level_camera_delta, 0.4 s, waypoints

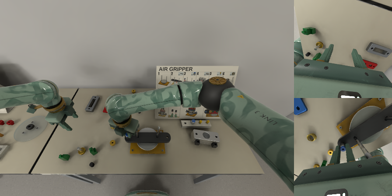R -90 506 232, 1 100 0, 93 -1 -36, 17. L -361 490 286, 0 100 1, 0 -1 100, 59. Base. Head 0 48. Camera 593, 0 74 67, 100 0 0

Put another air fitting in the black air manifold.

R500499500500500500514 L500500500 B500500500
